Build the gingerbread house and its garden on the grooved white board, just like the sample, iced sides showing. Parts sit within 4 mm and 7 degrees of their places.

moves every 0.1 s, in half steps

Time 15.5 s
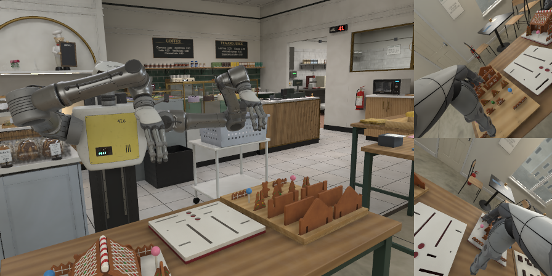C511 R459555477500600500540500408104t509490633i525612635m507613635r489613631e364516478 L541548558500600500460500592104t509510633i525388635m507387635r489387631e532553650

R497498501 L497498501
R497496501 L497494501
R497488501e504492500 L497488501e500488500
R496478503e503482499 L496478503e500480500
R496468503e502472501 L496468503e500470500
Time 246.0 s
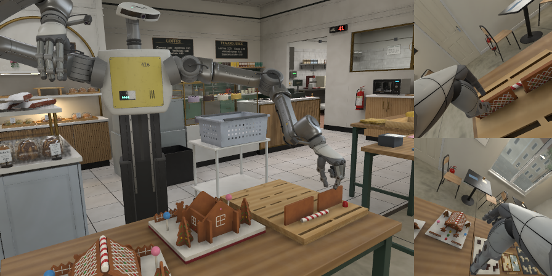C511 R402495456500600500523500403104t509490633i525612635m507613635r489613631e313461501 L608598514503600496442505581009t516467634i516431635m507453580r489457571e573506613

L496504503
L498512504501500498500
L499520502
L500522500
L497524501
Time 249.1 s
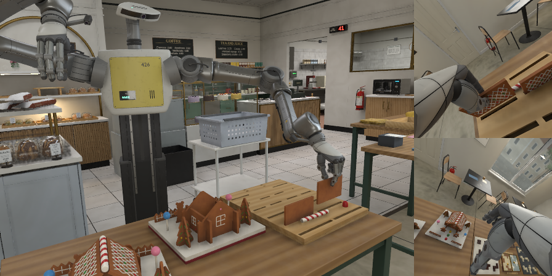C511 R403495456500600500523500403104t509490633i525612635m507613635r489613631e313461501 L606593513503600497444504583000t517457634i517438635m507452568r489454561e574500612

L417408479518534508500t501488496
L398422472524546511500t501488496
L386438466529556509500t501488496
L377450465533560509500t501488496
L371460464535562505500t501488496
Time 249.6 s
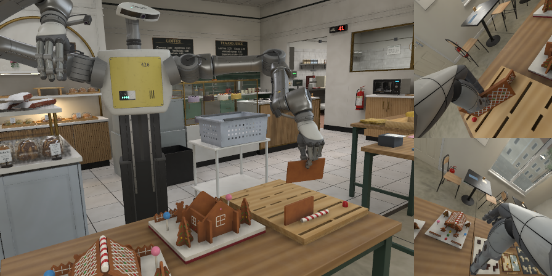C511 R402495456500600500523500403104t509490633i525612635m507613635r489613631e313461501 L580575507499598519483481597000t517457634i517438635m507451568r489453560e574483603

L368466460535562501500t501488496
L366474461535560496500t501488496
L363482462534560494500t501488495e475522380
L363490462533560491500t501488495e464524370
L362496460533562487500t501488496e451526364
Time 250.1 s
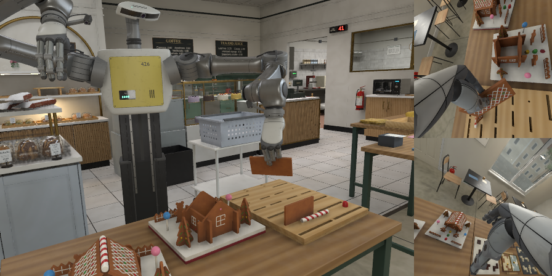C511 R403495456500600500523500403104t509490633i525612635m507613635r489613631e313461501 L551569498517589542528455585000t517457634i517438635m507451568r489453560e570487577

L363508462530560483500t501488496
L365516463526558481500t501488496
L370532466520552481500t501488496
L380544468515544483500t501488496
L406554474510530487500t501488496
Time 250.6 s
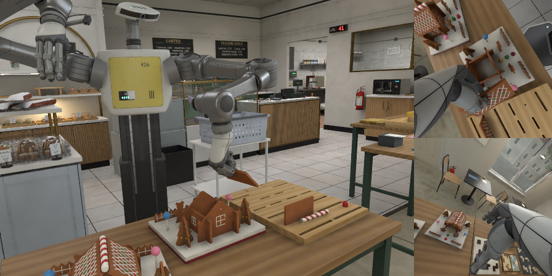C511 R402495456500600500523500403104t509490633i525612635m507613635r489613631e313461501 L515575487556571542554430546000t517457634i517438635m507451568r489453560e551497544

L434558480505516494500t501488496e433540440
L463552489501506498500t501488496
L483536494498502499500t501488496
L492522498t501488495
L496512500t501488495
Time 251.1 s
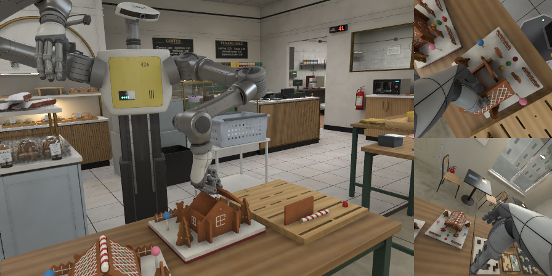C511 R402495456500600500523500403104t509490633i525612635m507613635r489613631e313461501 L505587483562568540555426540000t517457634i517438635m507451568r489453560e540505536

Lt501488496
Lt501488496
L501498503t501488496
Lt501488496
Lt501488496
Lt501488496
L501498503t501488496
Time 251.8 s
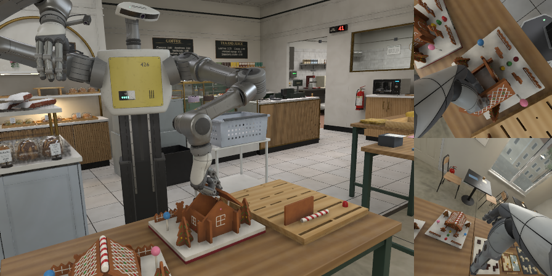C511 R402495456500600500523500403104t509490633i525612635m507613635r489613631e313461501 L504588483562568540555427540000t517457634i517438635m507451568r489453560e540505536

L503498504t501488495
Lt501488495
Lt501488496
Lt501488496
Lt501488496
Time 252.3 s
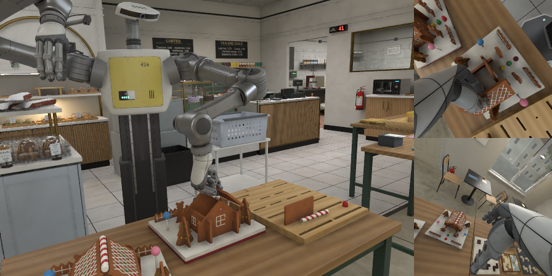C511 R402495456500600500523500403104t509490633i525612635m507613635r489613631e313461501 L505588483562568540555427540000t517457634i517438635m507451568r489453560e540505536

Lt501488496
Lt501488496
Lt501488496
Lt501488496
Lt501488495
Lt501488495
Lt501488496
L499502502501502498500t501488496
L494506499504504495500t501488496
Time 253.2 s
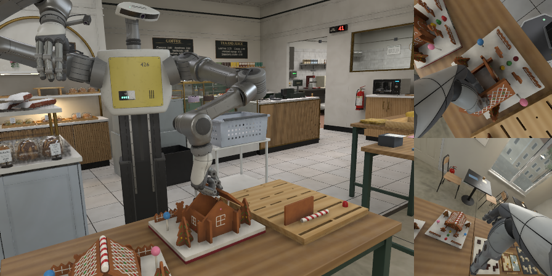C511 R402495456500600500523500403104t509490633i525612635m507613635r489613631e313461501 L505588483562568539555426540000t517457634i517438635m507451568r489453560e540505536

L491508496507504494500t501488496
L491508496t501488496
L493510497t501488496
L494510499t501488496
L496506500t501488495
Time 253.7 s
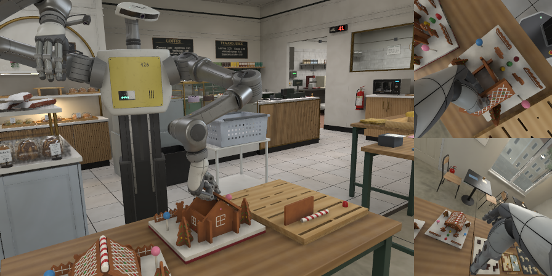C511 R402495456500600500523500403104t509490633i525612635m507613635r489613631e313461501 L503591482564565541554424536000t517457634i517438635m507451568r489453560e536507533

L497504501t501488495
L499504502t501488496
L501504503t501488496
L501502503t501488496
Lt501488495
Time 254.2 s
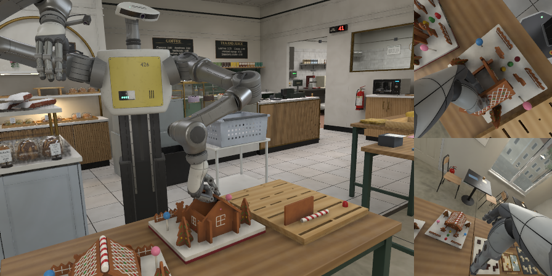C511 R402495456500600500523500403104t509490633i525612635m507613635r489613631e313461501 L503592481564565541554424536000t517458634i517439634m507451568r489453560e535508533

L500500504t501488495
Lt501488496
L501500503t501487496
Lt501487496
Lt501487496
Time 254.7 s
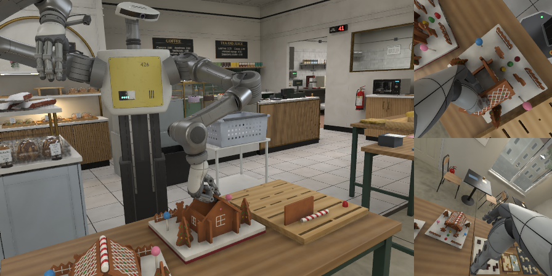C511 R402495456500600500523500403104t509490633i525612635m507613635r489613631e313461501 L503593482564565540554424536000t517458634i517439634m507451568r489453560e535508533

Lt500494498i501505499
Lt500500499i500501500
Lt500501500i500499500
hold
Lt500501500i500499500
Li500499500
Lt499503500i499496500
hold
Lt499504500m500500502r500501502
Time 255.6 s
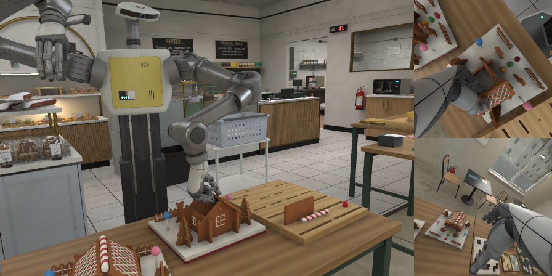C511 R402495456500600500523500403104t509490633i525612635m507613635r489613631e313461501 L503593482564565540554424536004t516462634i517434635m507451568r489453560e535509533

Lt500504500i500498500m500501505r500501505
Lm500503506r500501506
Lt500502500m499501507r500501506
L497494501t500502500i500499501r500501505
L491488496m500499505r500502504
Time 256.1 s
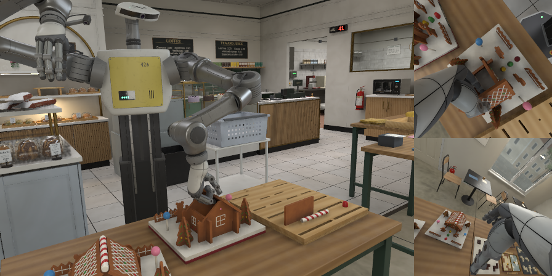C511 R402495456500600500523500403104t509490633i525612635m507613635r489613631e313461501 L503593482564565541554424536008t516467634i517431635m507453576r489455568e535508533

L478476490t499505500i499496500m500500502
L466464482t499505500i499496500m500500502
L484450482497498501500m500500502r500500501
L523434489496494503500i500498500
L569436504494488508500
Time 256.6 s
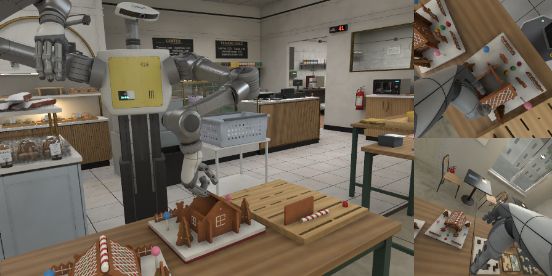C511 R402495456500600501523500403104t509490633i525612635m507613635r489613631e313461501 L500582477563566541554425538016t515472634i516427636m507453580r489457571e535503531

L605458521491482514500e578466559
L625480534490476517500e590474582
L632490538484470519500
L630494539482468520500
L627496540480466519500
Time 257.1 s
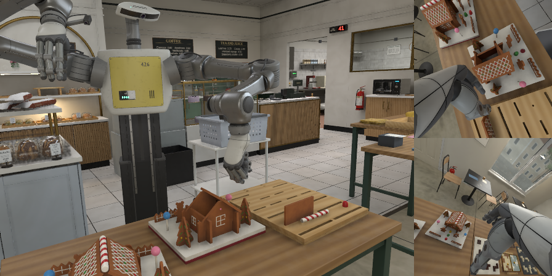C511 R402495456500600500523500403104t509490633i525612635m507613635r489613631e313461501 L530576485542580544553440559016t515472634i516427635m507453580r489457571e558496554

L627500540478466518500
L626504541477466516500e549484598
L625506543475466515500e539482591
L625508543474466512500
L625512543473466511500
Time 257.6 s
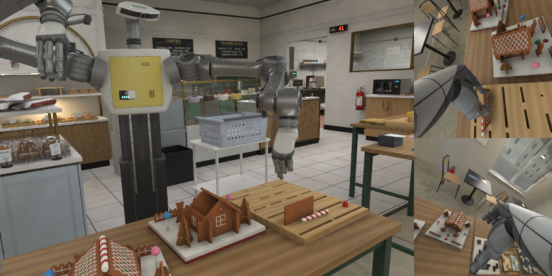C511 R402495456500600500523500403104t509490633i525612635m507613635r489613631e312461501 L563578495516593534538462585016t515472634i516427635m507453580r489457571e571492581

L623518544473466510500
L621520543472466509500
L618522544472466507500
L617528544471466504500
L615534543472468503500e503522528
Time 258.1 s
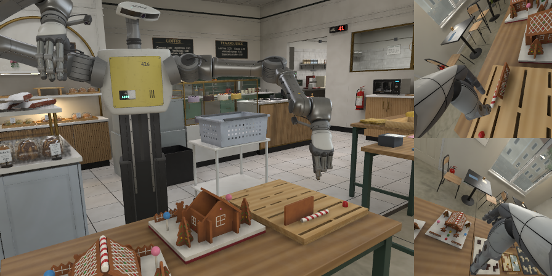C511 R402495456500600500523500403104t509490633i525612635m507613635r489613631e313461501 L595585506501599512511488599016t515472634i516427635m507453580r489457571e574492599

L611544541476472500500e499534513
L605554536478476499500e495564502
L586566529486482498500e488582488
L560572519492490498500e481588474
L532562511496496498500e480572467
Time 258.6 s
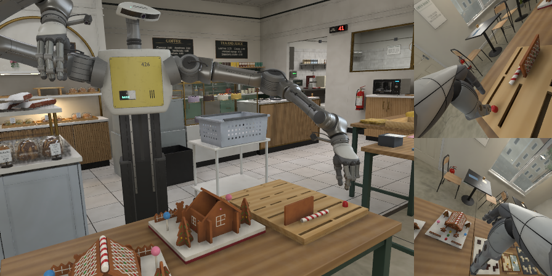C511 R403495456500600500523500403104t509490633i525612635m507613635r489613631e313461501 L621600513500600495491505600016t515472634i516427635m507453580r489457571e572507600

L509548504498498499500
L498528499
L496518500
L496508500
hold
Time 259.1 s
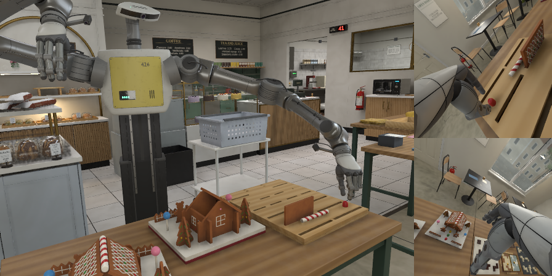C511 R402495456500600500523500403104t509490633i525612635m507613635r489613631e313461501 L623608514500600494490506599016t515472634i516427635m507453580r489457571e569516596

hold
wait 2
L496496503
L495496502
L493494501
hold
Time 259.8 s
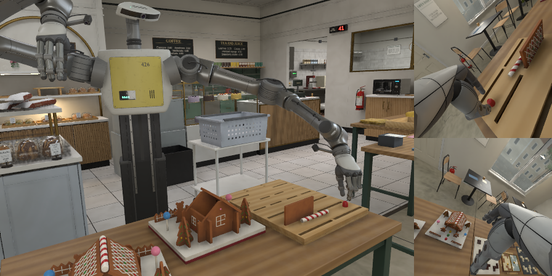C511 R402495456500600500523500403104t509490633i525612635m507613635r489613631e313461501 L622608514501600495491505599016t515472634i516427635m507453580r489457571e570515596

hold
hold
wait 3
L497504501
L499514502
L498520499
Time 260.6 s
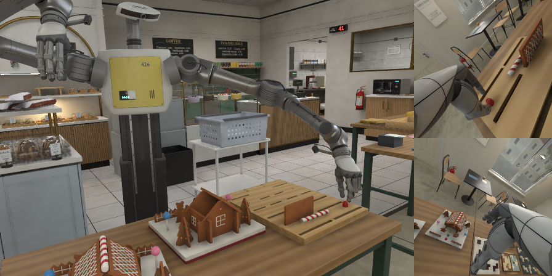C511 R402495456500600500523500403104t509490633i525612635m507613635r489613631e313461501 L622611514500600495491505599016t515472634i516427635m507453580r489457571e569517595

L498520499503500499500
L497516501
L497510501t500498500i500501500
Lt501495500i500504500
Li500504500
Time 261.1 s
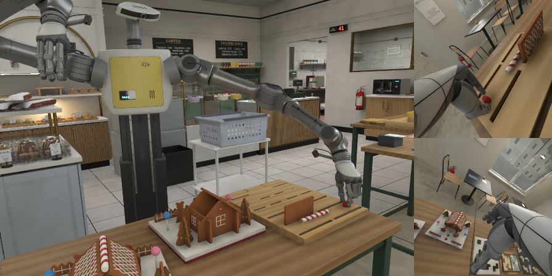C511 R402495456500600500523500403104t509490633i525612635m507613635r489613631e313461501 L622614513501600496491504599012t515469634i517429635m507453580r489457571e567521592

Lt501496500i500505500
Lt500497500i500505500
Lt500497500i500505500
Lt500497500i500505500
Lt500501500i500501500
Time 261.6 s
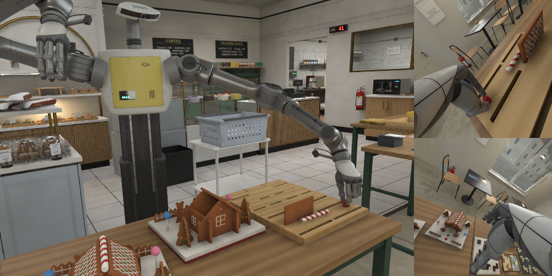C511 R402495456500600500523500403104t509490633i525612635m507613635r489613631e313461501 L623614513501600496491504599006t516466634i517434636m507453580r489457571e567521592

Lt500496499i501505498m500500499r500500499
L496498503t500493498i501507498m500500496r500500497
Lt501493498i501506498
Lt501492498m500500496r500500497
Lt501493498m500500497r500500497
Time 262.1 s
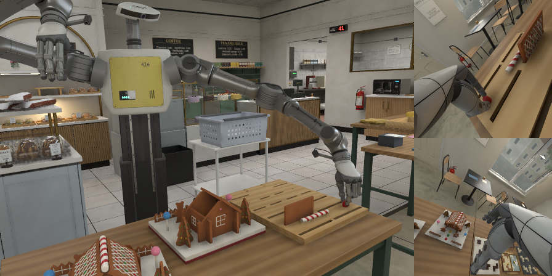C511 R402495456500600500523500403104t509490633i525612635m507613635r489613631e313461501 L623614513501600496491504599004t516465634i517436635m507453576r489457568e567521592

Lt501493498m500500497r500500497
Lt501494498m500500497r500500497
L497494501
L497484501t500494499m500500497r500499498
L496470500
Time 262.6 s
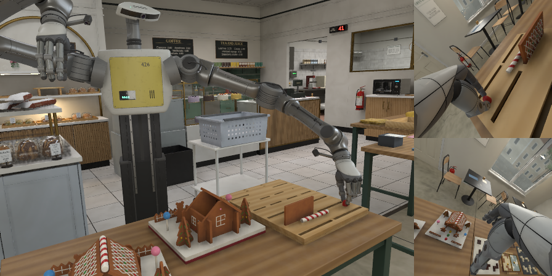C511 R403495456500600500523500403104t509490633i525612635m507613635r489613631e313461501 L623613513501600496491504599004t516465634i517436635m507453571r489456564e567520593

L489450499
L479434497i501506498m500499499r500499498e523442526
L455418488498504499500e524414529
L428410479498506499500e522404528
L405416477500508500500e516404518
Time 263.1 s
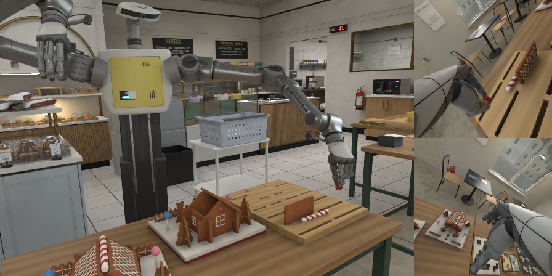C511 R402495456500600500523500403104t509490633i525612635m507613635r489613631e313461501 L612594510502600495493505600005t516465634i517436635m507452570r489455562e573500601

L390430480501510503500e509424513
L383444481499512502500
L375456484499514502500
L372464486499516502500
L370474490499516502500t501493498r500499500
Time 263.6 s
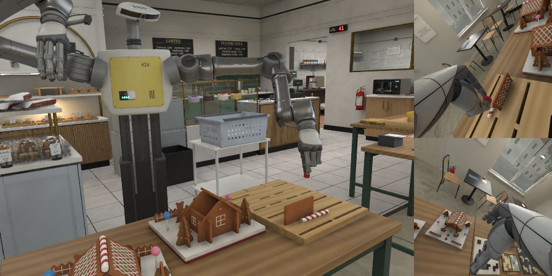C511 R403495456500600500523501403104t509490633i525612635m507613635r489613631e313461501 L581581505501600495506505600005t516465634i517436635m507452570r489455562e575487607

L369480492499516502500
L368486494499516502500
L369492496499514502500
L369498501499514502500
L370502503499516502500
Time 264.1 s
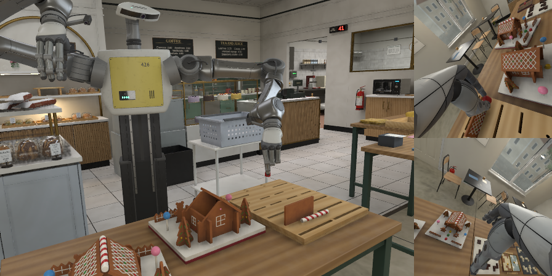C511 R402495456500600500523501403104t509490633i525612635m507613635r489613631e313461501 L546579503500600495519505598004t516464634i517436635m507452570r489454562e574494609

L371506506499516502500
L371514510500514500500
L371518510500514500500
L374524514501516503500e482570463
L376530515501516503500e477574460
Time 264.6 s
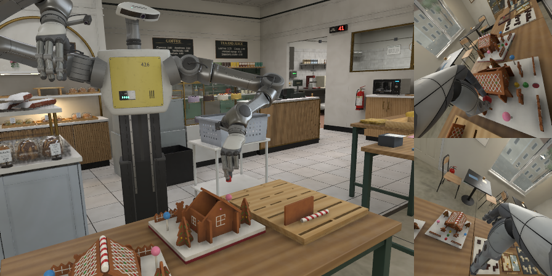C511 R402495456500600500523500403104t509490633i525612635m507613635r489613631e313461501 L512584506499600495533505594004t516464634i517436635m507452570r489454562e571511603

L379538518499514502500e469582461
L381546519499512502500e462592464
L389556521500510500500
L398564521500508500500
L421568518500506500500
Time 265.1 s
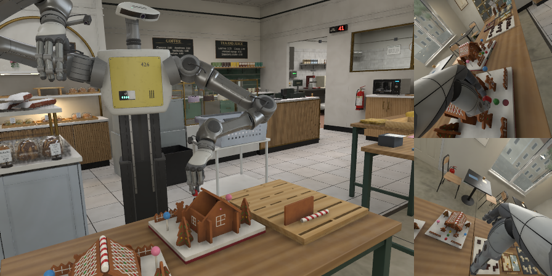C511 R402495456500600500523500403104t509490633i525612635m507613635r489613631e313461501 L483599510498600496541505591004t516464634i517436635m507452570r489454562e561535595

L449568516
L474554508
L491538505
L498522504
L499512502
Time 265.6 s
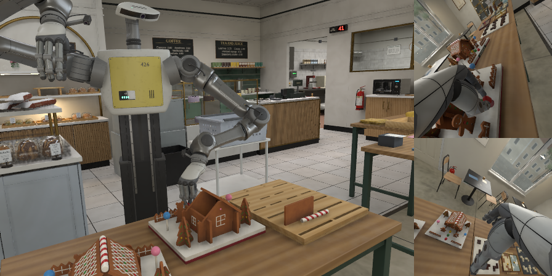C511 R402495456500600500523500403104t509490633i525612635m507613635r489613631e313461501 L478611511498600496542505591004t516464634i517436635m507452570r489454562e553546596

L500504500
hold
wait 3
L501500503
L504500502
hold
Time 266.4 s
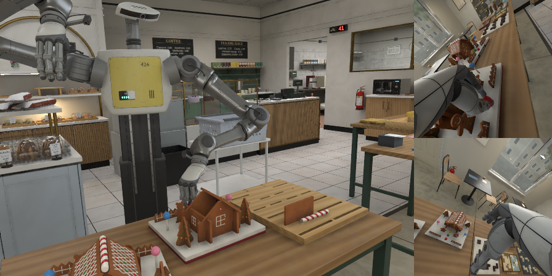C511 R402495456500600500523500403104t509490633i525612635m507613635r489613631e313461501 L478611511498600496542505591004t516464634i517436635m507452570r489454562e553547596

hold
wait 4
L499506502501500498500
L497514501502502496500
L497514501
L499508502
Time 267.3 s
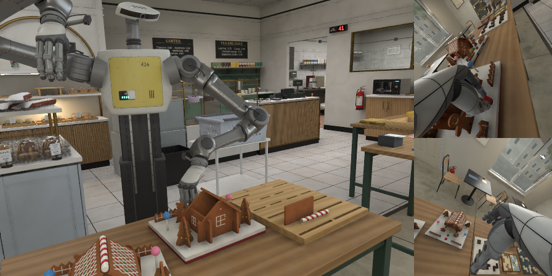C511 R402495456500600500523500403104t509490633i525612635m507613635r489613631e313461501 L478614511499600496543503590004t516464634i517436635m507452570r489454562e552548595

L500506504
L501504503
L499504502
L499504502
L499504502
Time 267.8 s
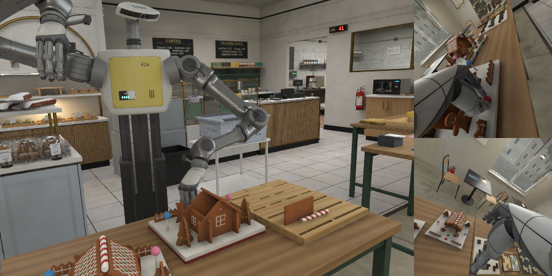C511 R402495456500600500523500403104t509490633i525612635m507613635r489613631e313461501 L478615511499600497543503590004t516464634i517436635m507452570r489454562e552548596

L499502502
hold
hold
L499500502
hold
L499502502
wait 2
Lt501495498i500504499
Lt500498500i500501500
Lt500501500i500499500
hold
Lt500501500i500499500
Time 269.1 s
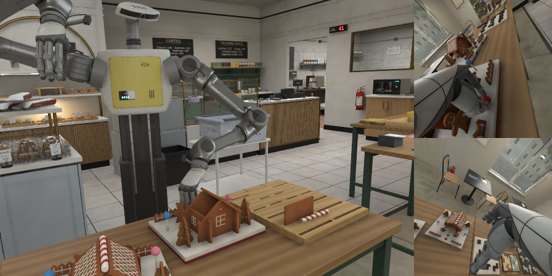C511 R402495456500600500523500403104t509490633i525612635m507613635r489613631e313461501 L478616511499600496543503590006t516465634i517434635m507452570r489454562e551549596

Lt500501500i500499500
Lt500503500i500497500
Lt499507500i500493500m500500502r500501503
Lt498509500i499493500m500502504r500501505
Lt498509500i499496500m500501504r500502507
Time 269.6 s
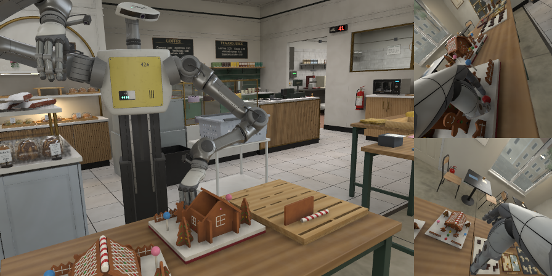C511 R402495456500600500523500403104t509490633i525612635m507613635r489613631e313461501 L478616511499600497543503590012t516468633i517429635m507452571r489455563e551549596

L499498502t499507501m500502505
L499490502t499505501r500501504
L500478504t500501501i500501500m499499506r500501503
L500460504t501494500i500504500
L501444503r500500501e519470483
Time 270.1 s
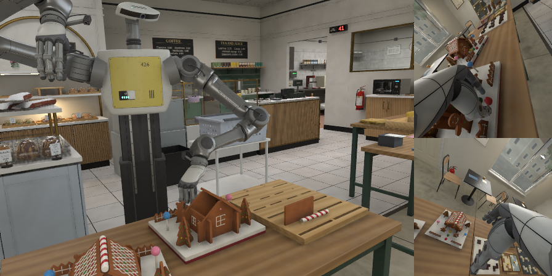C511 R402495456500600500523500403104t509490633i525612635m507613635r489613631e313461501 L478612512499600497543503590018t514474634i516427635m507453580r489457571e553547596

L504418500t501494500i500504500e529454476
L516402499502498501500m500500499e537440478
L548408487504500506500t501494499i501506499m500500497r500500497e551412486
L582426476507500512500t500499500i500501500m500501500r500500499
L607444470512498521500m500500501r500500501
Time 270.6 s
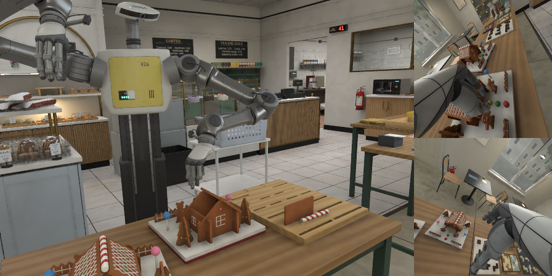C511 R402495456500600500523500403104t509490633i525612635m507613635r489613631e313461501 L488590509495600499542503591007t516466634i517434635m507453579r489457570e564527593

L615458472515496529500
L609470474513492533500r500500501
L599478478514490531500e522394490
L594484482513486528500e513406482
L598486484511482527500e507442494
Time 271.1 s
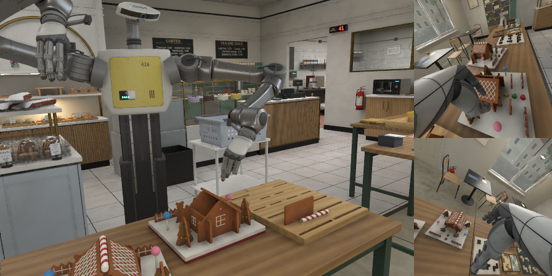C511 R402495456500600500523500403104t509490633i525612635m507613635r489613631e313461501 L515583503468594509535502594009t516468634i517432635m507453580r489457572e573497593

L601490488511478527500e502498514
L605492492510476531500
L617498495509470533500
L623504498505464531500
L623510502503458530500
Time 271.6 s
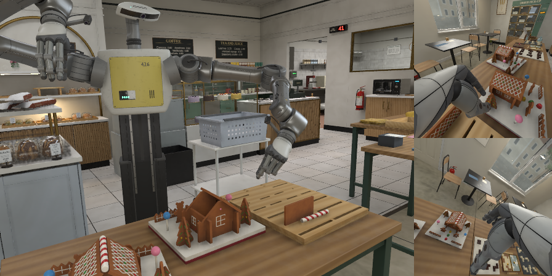C511 R402495456500600500523500403104t509490633i525612635m507613635r489613631e313461501 L545581499441581504509502600009t516468634i517432635m507453580r489457572e573501600

L621516506501454527500
L619520509498448523500
L616528517498444519500
L612538524498442514500e488552539
L605548525496446509500e481566535
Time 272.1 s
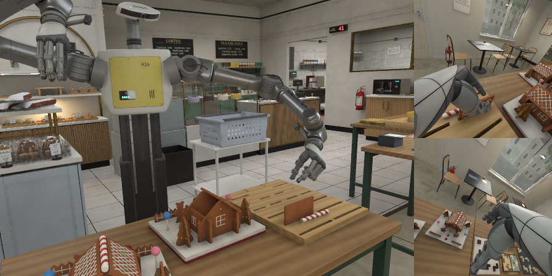C511 R402495456500600500523500403104t509490633i525612635m507613635r489613631e313461501 L577587501431567472462500593009t516468634i517432635m507453580r489457572e571513609

L596558527496454505500e476572522
L571562522497468501500e478562501
L545562517500482500500
L519548507500492500500
L501532498
